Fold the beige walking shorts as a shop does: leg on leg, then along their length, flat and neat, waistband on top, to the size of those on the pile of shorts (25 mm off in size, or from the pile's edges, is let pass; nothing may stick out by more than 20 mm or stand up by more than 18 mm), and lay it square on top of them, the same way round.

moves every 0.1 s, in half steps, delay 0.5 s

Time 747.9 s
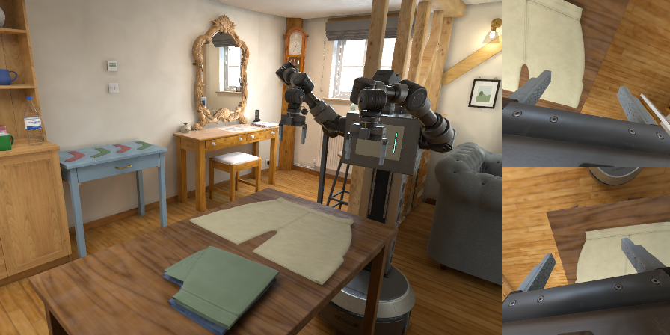C516 R553581646500600500582500442110e550500709 L606575538500600500582500442110e656517579

hold
L489492491494500505500
L475478477484500512500e510488497
L462468464476500518500e510488497
L457464463473500518500
L457466463473500518500
L457466463472500519500
L457466463473500521500
L459462461474500519500
L459462461474500519500
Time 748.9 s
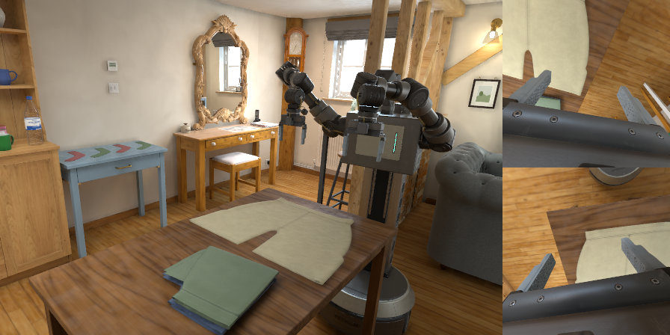C516 R553581646500600500582500442110e550500709 L600570533491599488582500442110e658515579

L457464466474500519500
L468472475480500514500
L485486486490500506500
hold
hold
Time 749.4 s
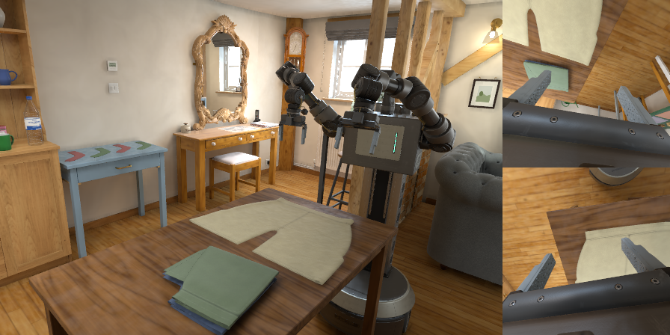C516 R554581646500600500582500442110e550500709 L589561523476591466582500442110e659515578

hold
hold
R498498501499500498500
R497498505497498497500
R494498508495496494500e498506525
